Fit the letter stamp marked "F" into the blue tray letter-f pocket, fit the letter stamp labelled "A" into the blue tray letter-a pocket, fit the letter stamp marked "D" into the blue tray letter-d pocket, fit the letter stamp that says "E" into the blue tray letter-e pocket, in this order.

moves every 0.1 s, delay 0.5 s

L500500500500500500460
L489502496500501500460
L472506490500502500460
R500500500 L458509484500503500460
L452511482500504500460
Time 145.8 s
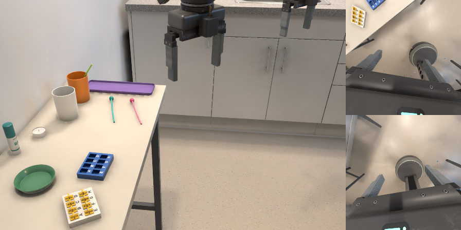C532 R592587498500600500578500562110e651506518 L510579407500600500578500562110e542498353

L451511482500505500460
L451510482500505501460
L451510481500504501473
L450511481499504501500
L450512482499505501500
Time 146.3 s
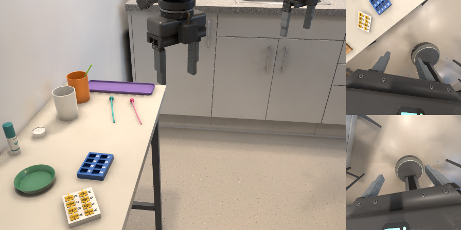C532 R592587498500600500578500562110e651506518 L498581402501600500580499560061e539500355

L450513483500505501500
L451515482500504501500
L452517482500504501500
L455520483500505501500
L459524485500504501500
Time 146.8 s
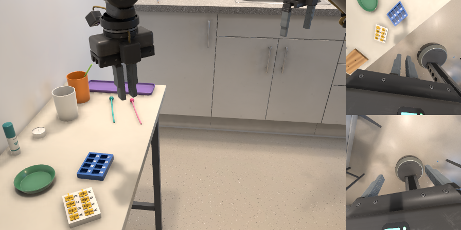C532 R592587498500600500578500562110e651506518 L472587393501600500585499553013e531505365

L467526488500503501500
L476525491500503501500
L485521494e492525499
L492514497e497511496
L497507500
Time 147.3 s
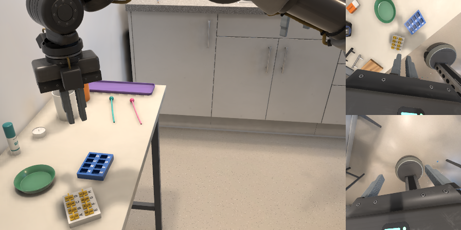C532 R592587498500600500578500562110e651506518 L448596384501600500589499546013e519521382

hold
hold
L500500500
hold
hold
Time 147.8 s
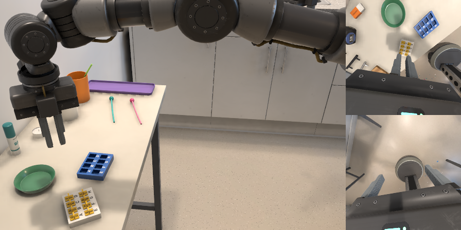C532 R592587498500600500578500562110e651506518 L439606380501600500590500543013e512538385

L500501500
Re502500498 L500504500e500504500
R500499500e503500494 L500508500e500508500
Re505500491 L501511500e500511500
Re506499488 L501513500e500513501
Re507499486 L500515500e500516501
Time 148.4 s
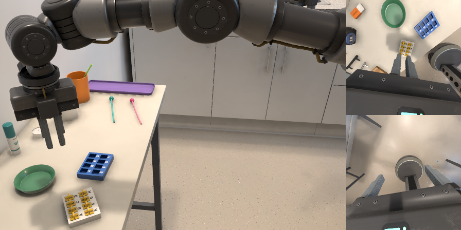C532 R592587498500600500578500562110e651506518 L439607380500600500590500543013e512539385

Re508500484 L500517500e500518500
Re509501483 L500519500e500520500
Re509502482 L500520500e500520500
Re509503481 L501521500e500521500
Re509505480 L501522500e500522500
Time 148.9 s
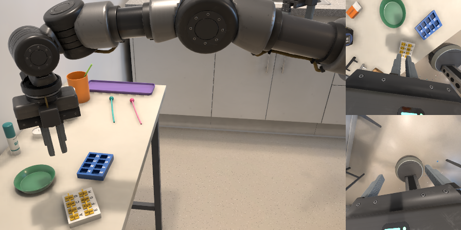C532 R592587498500600500578500562110e652506514 L439612380500600500590500543013e512543385

Re508506480 L500522500e500522500
Re508507481 L500521500e500522500
Re507509482 L500521500e500521500
Re506511482 L500519500e500520500
Re505510484 L501517500e500519501
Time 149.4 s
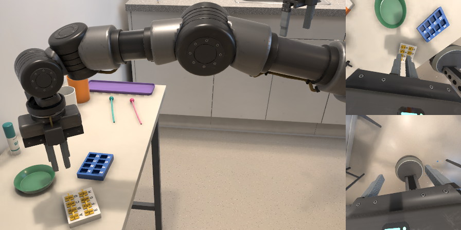C532 R592587498500600500578500562110e657507506 L439623380500600500590500543013e512553385

Re504509487 L501515501e500516501
R501501500e503508490 L500512501e500512500
Re502507492 L500510500e500510500
L500507500e500507500
Le500504500
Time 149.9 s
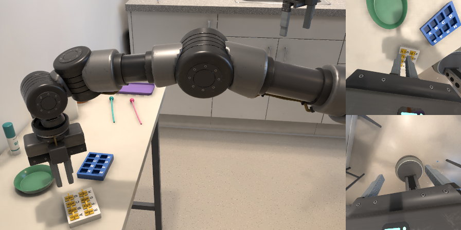C532 R592587498500600500578500562110e661511496 L439633380500600500590500543013e512564385

hold
L501500500
hold
hold
L500500500
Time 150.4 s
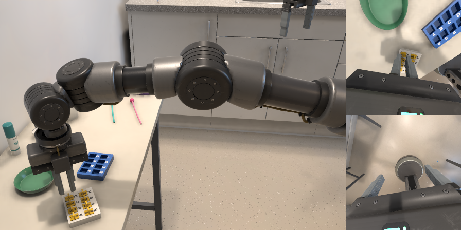C532 R592587498500600500578500562110e662514491 L438639380500600500590500543013e512571385

L500501500
L500503500
L501506500500501500500
L501509500
L500510500
L500509499
